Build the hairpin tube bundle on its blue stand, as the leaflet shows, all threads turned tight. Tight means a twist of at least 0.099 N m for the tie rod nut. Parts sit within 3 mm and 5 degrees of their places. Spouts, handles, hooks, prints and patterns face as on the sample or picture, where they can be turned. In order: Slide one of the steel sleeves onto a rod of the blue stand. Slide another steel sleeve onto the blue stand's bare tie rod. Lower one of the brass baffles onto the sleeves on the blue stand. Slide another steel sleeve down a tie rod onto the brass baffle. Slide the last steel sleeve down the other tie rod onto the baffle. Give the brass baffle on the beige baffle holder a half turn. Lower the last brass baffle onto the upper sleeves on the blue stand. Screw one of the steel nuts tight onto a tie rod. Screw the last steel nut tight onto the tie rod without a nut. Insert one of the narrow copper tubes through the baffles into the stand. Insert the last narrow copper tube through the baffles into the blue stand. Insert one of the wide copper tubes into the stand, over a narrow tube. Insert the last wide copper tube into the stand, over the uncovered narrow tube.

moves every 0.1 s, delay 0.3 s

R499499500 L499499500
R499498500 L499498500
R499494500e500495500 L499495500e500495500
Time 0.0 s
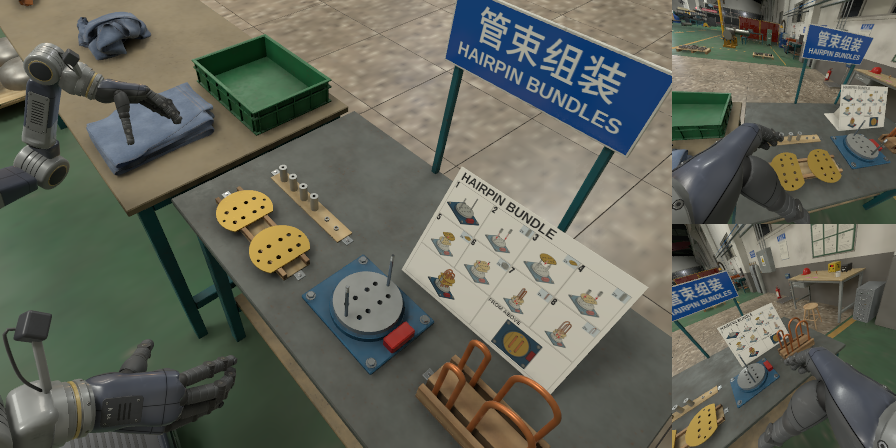C549 R450642317515566574597503477096t515488623i521606624m504606625r487607622l472604602e403677252 L397656460549571450428500431096t515512623i521394624m504394625r487393622l472396602e316689464

R498489499e500490500 L498490500e500490500
R498485499e500486500 L498485499e500486499
R498481500e500482501 L498480499e501481499
R499477500e501478501 L499476500e501477500
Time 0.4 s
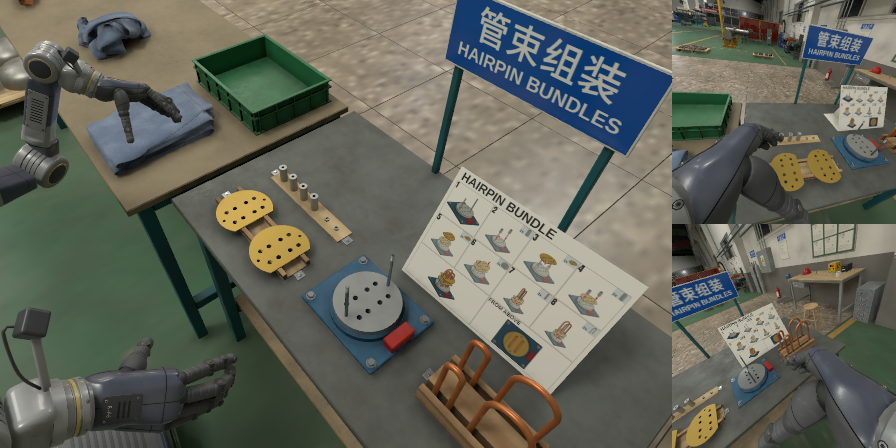C549 R450640317515566574597503477096t515488623i521606624m504606625r487607622l472604602e403676252 L397655460549571449428500431096t515512623i521394624m504394625r487393622l472396602e316688464

R499473500e502474501 L499474500e502475501
R499474500e502475501 L499475500e502476501
R499477500e501479501 L499477500e501478500
R499479499e500480501 L499479499e500480500
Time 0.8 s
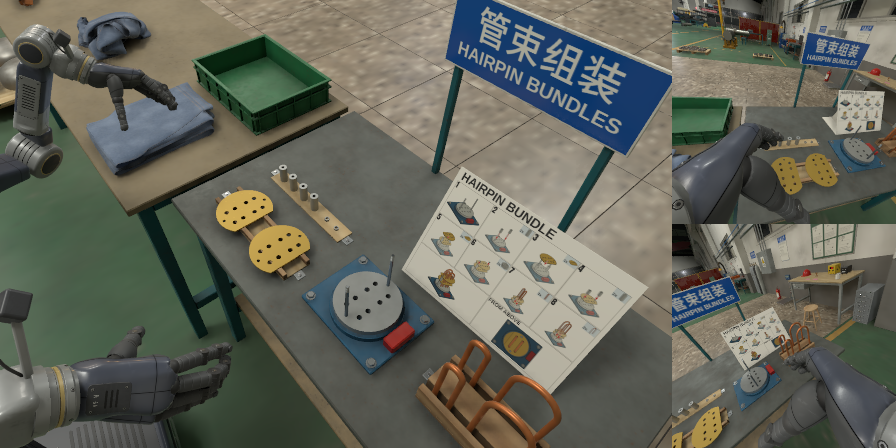C549 R450631317515566574597503477096t515488623i521606624m504606625r487607622l472604602e403668252 L397645460549571450428500431096t515512623i521394624m504394625r487393622l472396602e316680464

R498479499e500480500 L499479499e500480500
R498481500e500482500 L498480500e500481500
R499480500e501481501 L498479500e501480500
R499480500e501481501 L499480500e501481500
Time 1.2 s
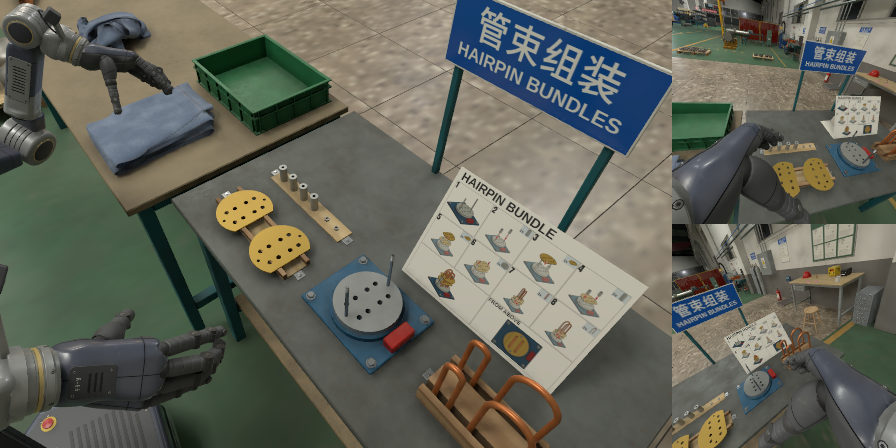C549 R450621317515566574597503477096t515488623i521606624m504606625r487607622l472604602e403657252 L397635459549571449428500431096t515512623i521394624m504394625r487393622l472396602e316670464

R499481500e501481501 L499481500e501482500
R498483500e500484500 L499484499e500484499
R498481499e500482500 L499482499e500482499
R499479499e500480500 L498479500e500480500
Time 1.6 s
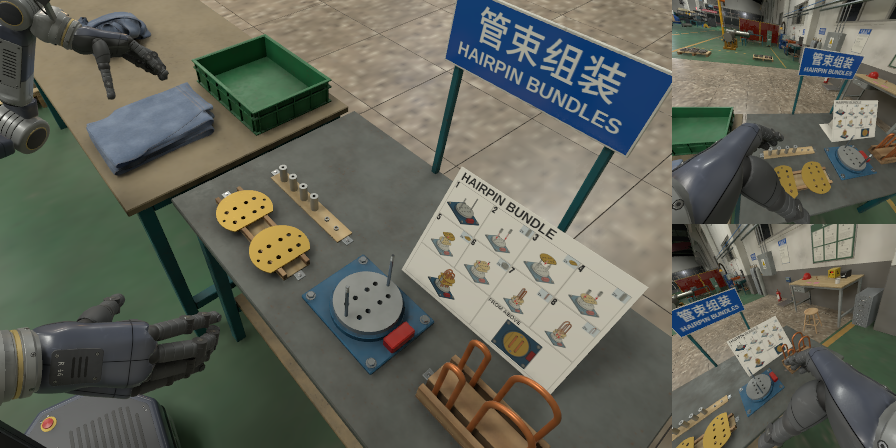C549 R450612317515566574597503477096t515488623i521606624m504606625r487607622l472604602e403649252 L397627460549571450428500431096t515512623i521394624m504394625r487393622l472396602e316661464

R499480499e501481501 L498479500e500480500
R498480500e501481501 L499480500e500481500
R498480500e500481501 L499481500e501481500
R499481500e500481500 L499481500e501482500
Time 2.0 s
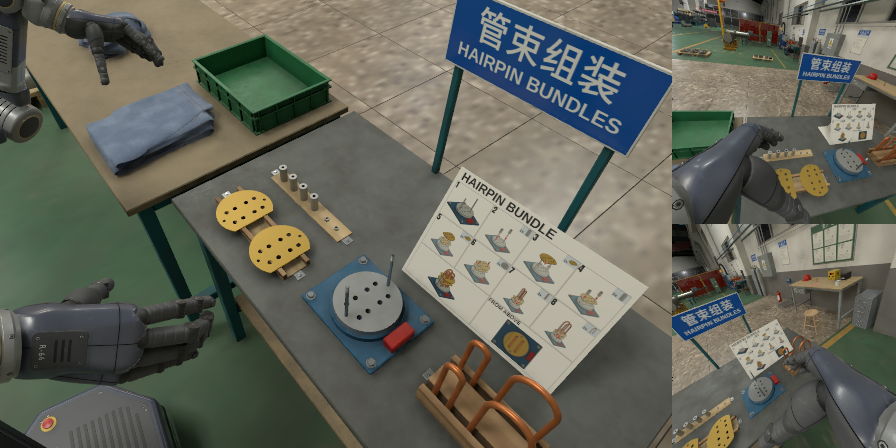C549 R450604317515566574597503477096t515488623i521606624m504606625r487607622l472604602e403640252 L397618460549571450428500431096t515512623i521394624m504394625r487393622l472396602e316653464

R499482500e500482501 L498481499e501482500
R499481500e501482501 L498481499e500482500
R498481499e501483501 L499482499e500482499
R498480499e500481500 L499481500e500481499
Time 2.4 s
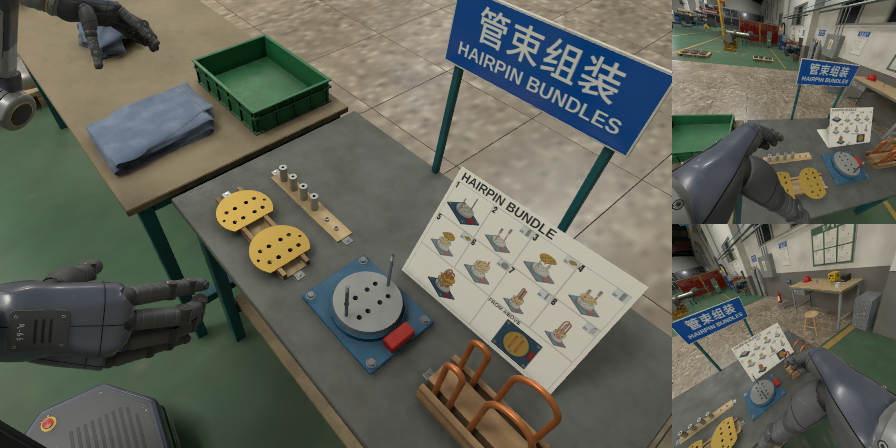C549 R450595317515566574597503477096t515488623i521606624m504606625r487607622l472604602e403632252 L397610460549571450428500431096t515512623i521394624m504394625r487393622l472396602e316644464

R498481500e499482500 L499481500e500482499
R499485500e499485500 L498485500e499485499
R499490500e500491500 L498490500e499490499
L499495500
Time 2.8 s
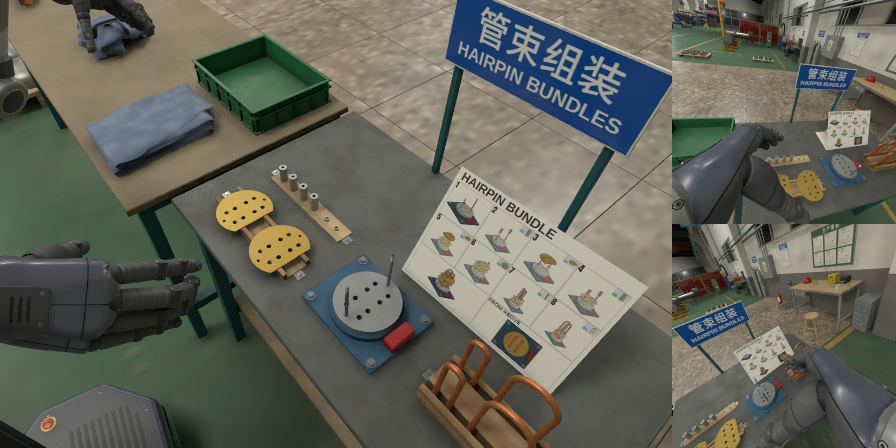C549 R450587317515566574597503477096t515488623i521606624m504606625r487607622l472604602e403624252 L397602460549571450428500431096t515512623i521394624m504394625r487393622l472396602e316636464

hold
hold
hold
R498498499
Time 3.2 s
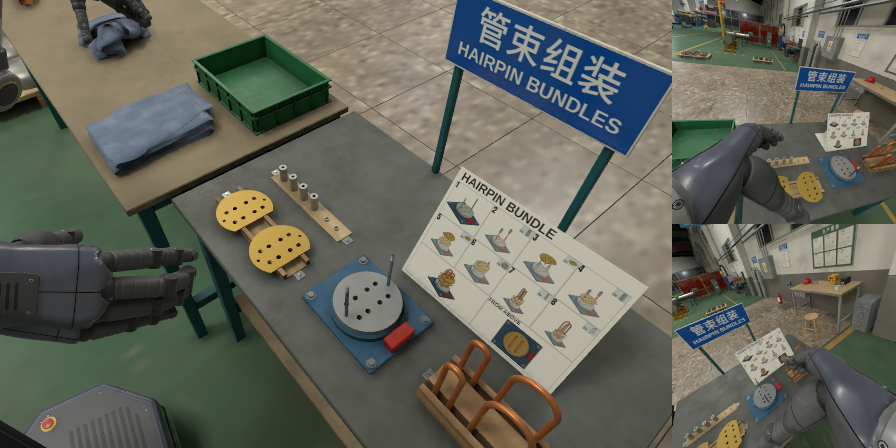C549 R450584317515566574597503477096t515488623i521606624m504606625r487607622l472604602e403619252 L397598460549571450428500431096t515512623i521394624m504394625r487393622l472396602e315631464

hold
B503498501
B509495503
B516490505
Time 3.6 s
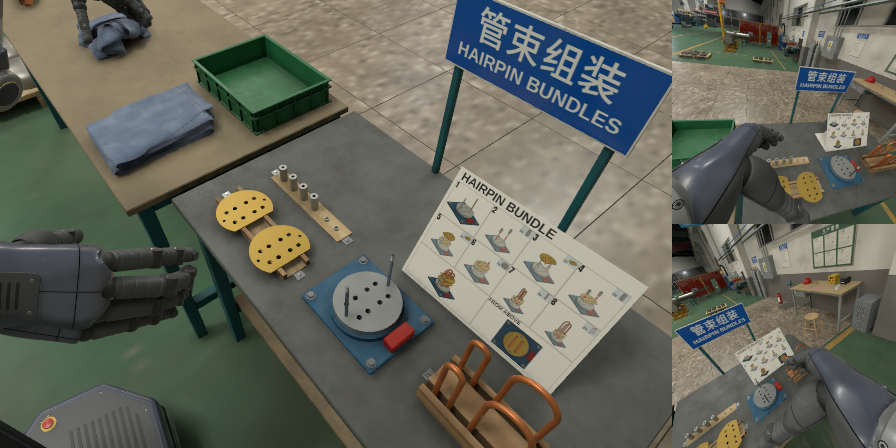C549 R450584317515566574597503477096t515488623i521606624m504606625r487607622l472604602e403619252 L397598460549571450428500431096t515512623i521394624m504394625r487393622l472396602e316631464

B524485507
B532481510
B538477512
B543474513
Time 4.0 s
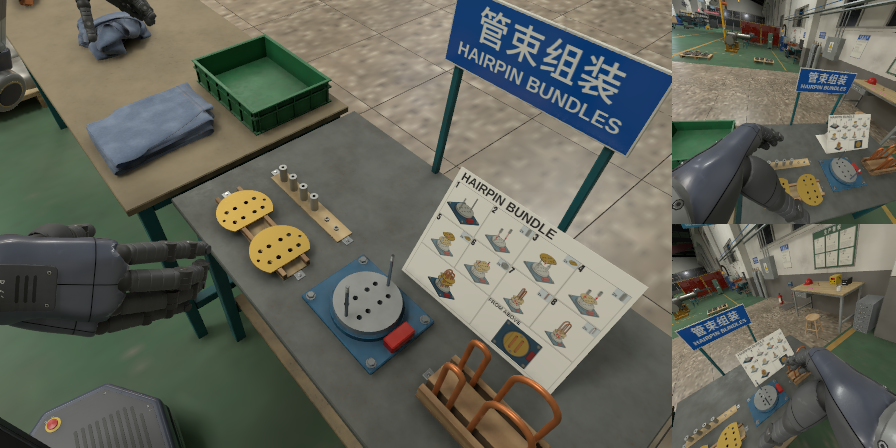C549 R454583319515566574598503478096t515488623i521606624m504606625r487607622l472604602e408619252 L400598461550571450429500430096t515512623i521394624m504394625r487393622l472396602e319631464

B548471514
B551469515
L498499499 B553468516
B554468517
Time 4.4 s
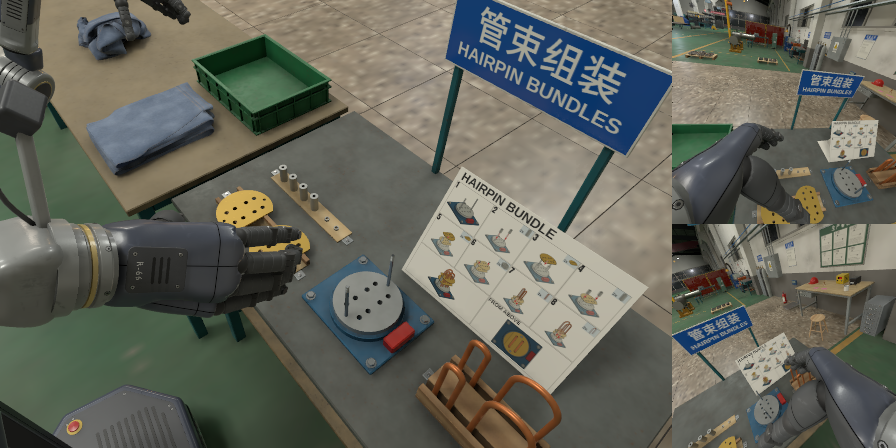C549 R477584324511566575598503482096t515488623i521606624m504606625r487607622l472604602e430619255 L417598463551571452432500427096t515512623i521394624m504394625r487393622l472396602e334631463

B554468517
B553468517
B551470516
B547472514
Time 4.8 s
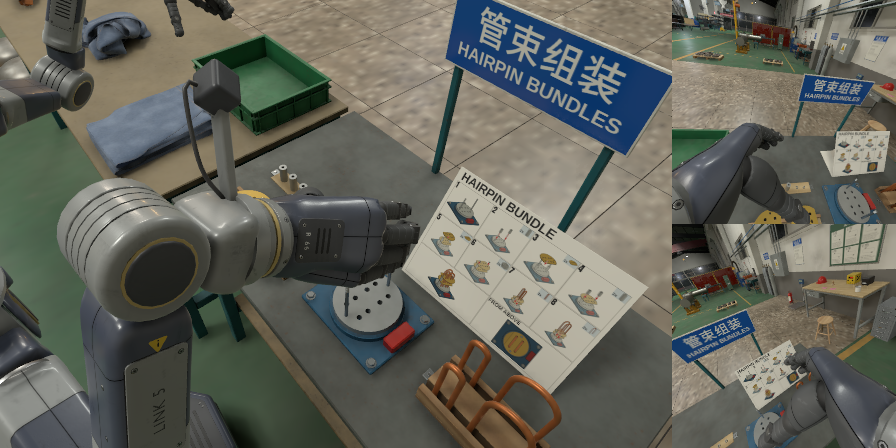C549 R505584332507566575599503487096t515488623i521606624m504606625r487607622l472604602e461619261 L439598468553571455435500424096t515512623i521394624m504394625r487393622l472396602e355631464

B542474513
B537477511
B531481510
B524486507
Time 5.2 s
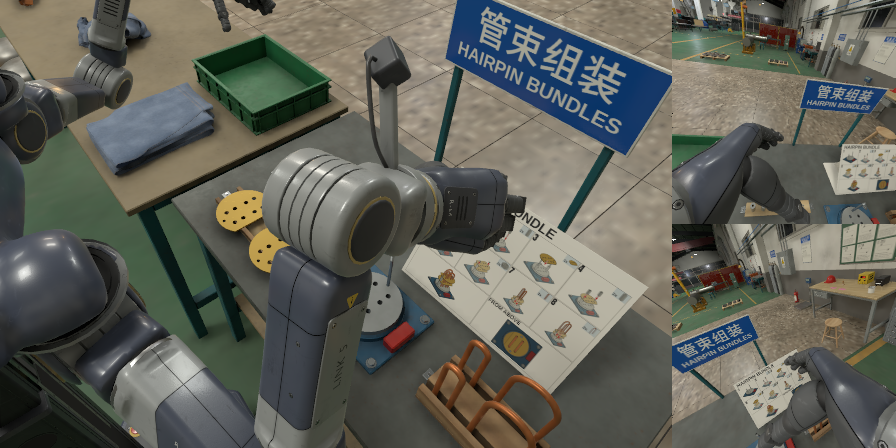C549 R531584341504566575600504492096t515488623i521606624m504606625r487607622l472604602e491619268 L458598474555571457439500421096t515512623i521394624m504394625r487393622l472396602e375631466

B516490505
B508495503
hold
hold
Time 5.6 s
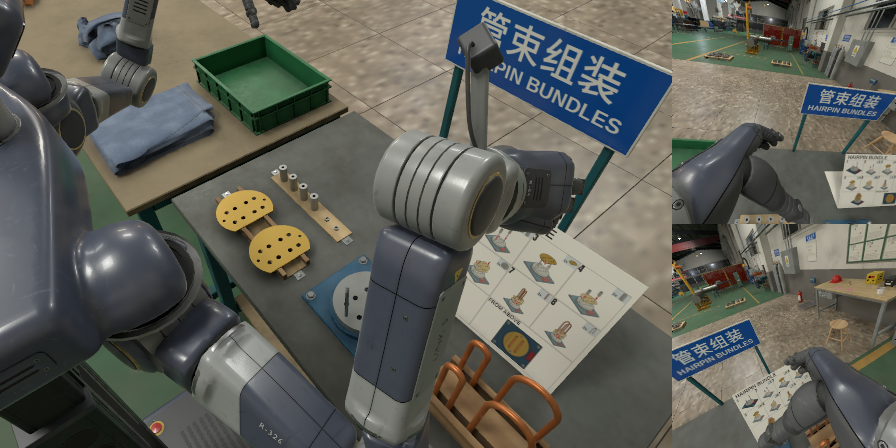C549 R546584346502566575600504495096t515488623i521606624m504606625r487607622l472604602e509619273 L470598477556571459441500419096t515512623i521394624m504394625r487393622l472396602e387631467

hold
hold
hold
hold
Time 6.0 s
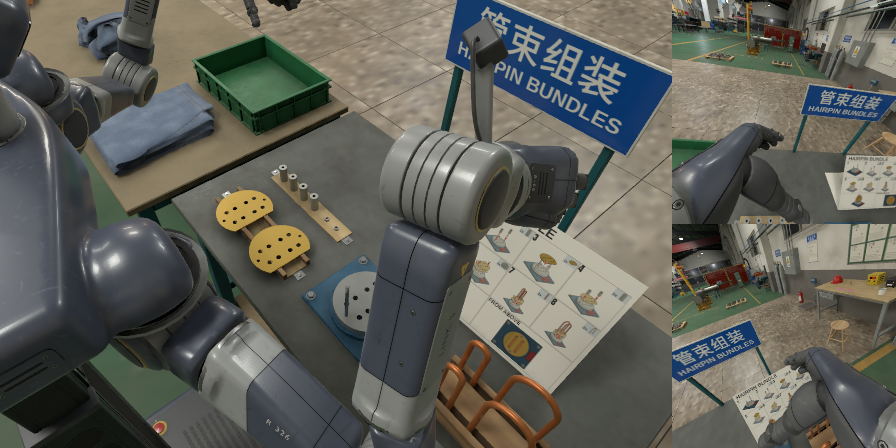C549 R546583346502566575600503495096t515488623i521606624m504606625r487607622l472604602e512619274 L469598477557571459441500419096t515512623i521394624m504394625r487393622l472396602e389631467

hold
hold
hold
hold
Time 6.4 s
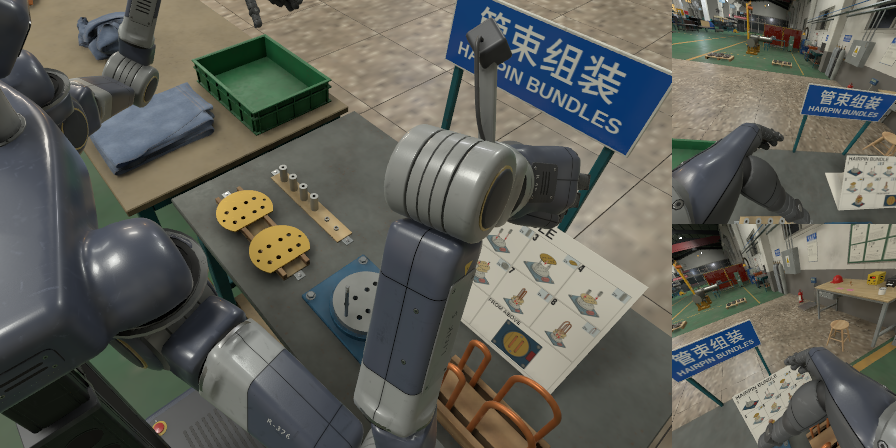C549 R547584347502566575600503495096t515488623i521606624m504606625r487607622l472604602e512619274 L470598478557571459441500419096t515512623i521394624m504394625r487393622l472396602e389631467

hold
Li501500500r500508501l500501501
Li502500500m501500500r500538496l502520507
Lm502500500r502562471l505552498
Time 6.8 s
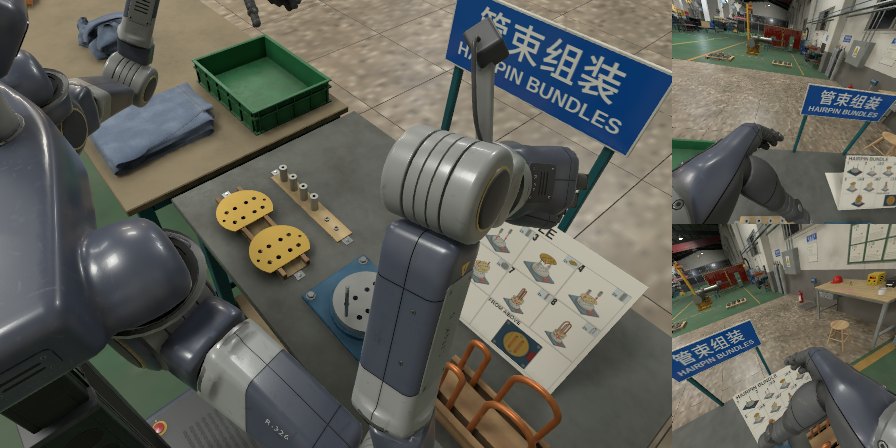C549 R547583347502566575600503495096t515488623i521606624m504606625r487607622l472604602e512619274 L469598478557571459441500419096t515512623i521394624m504394625r487393622l472396602e389631468

Lr503552451l507561471
Li501500500r503524452l505539452
Lr501504474l502512465
Ll500499484
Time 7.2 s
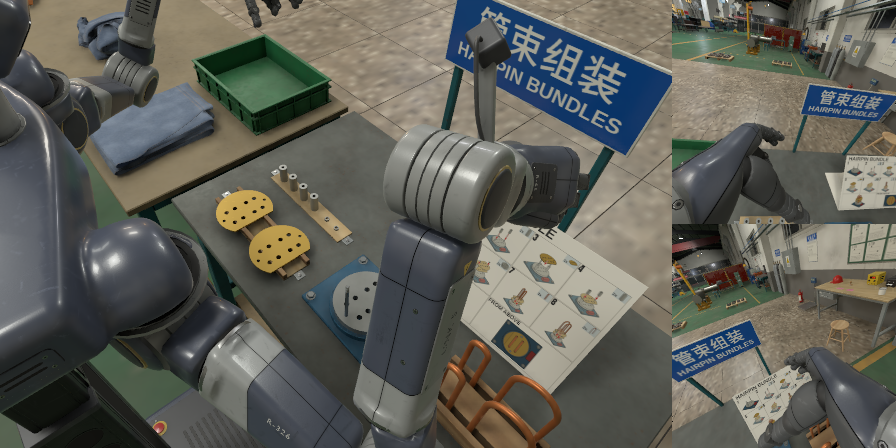C549 R547584347502566575600503495096t515488623i521606624m504606625r487607622l472604602e512619274 L470598478557571459441500419096t515512623i523395624m505394625r488448604l475437606e389631467

Lr500500498
R499504500500500502500e499499499 L500507499t500492501i500511501m500508500r500500499l500499497
R498512501499501507500e495498492 L501519497501498501500t500488501i500515501m500512500
R497521501499502512500e492496488 L503532496502497503500t500487501i500513500m500512500
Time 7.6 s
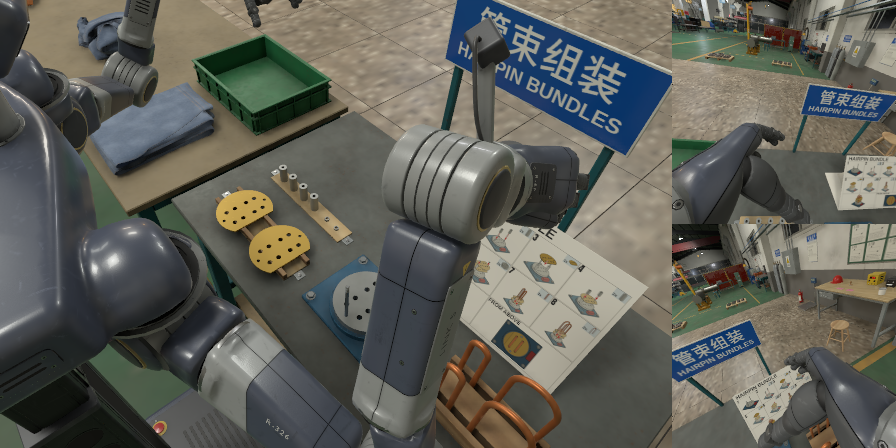C549 R547583347502566575600503495096t515488623i521606624m504606625r487607622l472604602e512619274 L470598478557571459441500419096t515512623i524395624m506394625r490460567l478461562e389631467

R496528502498502515500e491497487 L504543495502496504500t500488500i500511500m500512500
R496532502498502517500e491498488 L505549494502496504500t500487500i500512500m500512500
R496533502498503518500e492498490 L505551494502496504500t500488500i500511500m500512500
R496534502498503519500e496502496 L505551495502495504500t500495500i500505500m500506500
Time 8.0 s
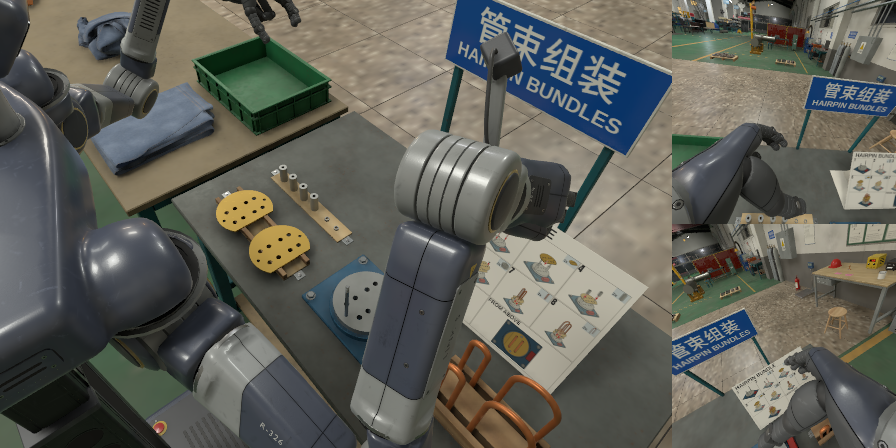C549 R546591348494567574598516493096t515488623i521606624m504606625r487607622l472604602e510618271 L471609477556574462444500417076t515499624i524410625m506407625r490460566l478461560e388637465

R496534502498502519500e497501497 L505551495502495504500t500497500i500502500m500505500
R496534503498502518500e497500497 L506551494502495504500t500497500i500501500m501504500
R496533502497503518500e500504501 L506551494502496504500t500501500m501500500
R496534502497503518500e500504501 L505551495502496504500t500493499i500505499m500503499r500500499l501500499
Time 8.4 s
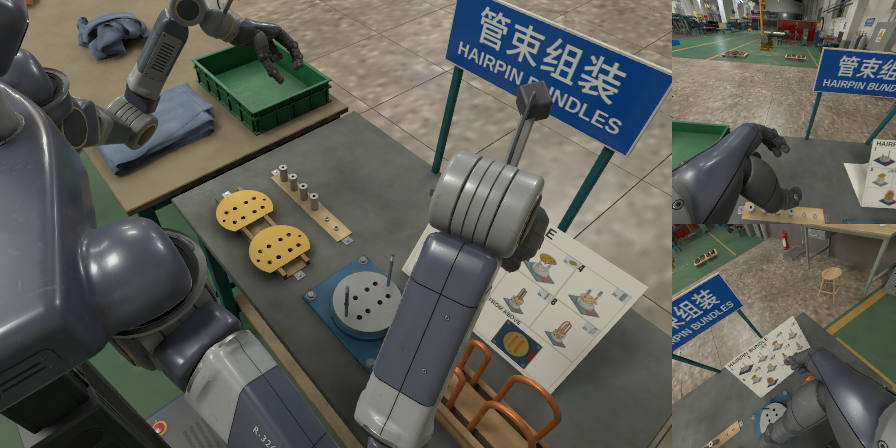C549 R544606349478565573590543488096t515488623i521606624m504606625r487607622l472604602e507618267 L474632475554578468450499413052t515487624i524422625m506419625r490460566l478461560e385651457

R496534503498502518500e499501499 L505551495502495504500t500498500i500501500m500501500r499500500l501500500
R496534503498502518500e500504501 L505551495502495504500t500493500i500503500m500504500r500500499l500500499
R496534502498503517500e502510505 L505551495502495504500t500501500i500498500m500500501r500500501l500501500
R495534502498503518500e503513507 L505551495502495504500i500498500m500499500
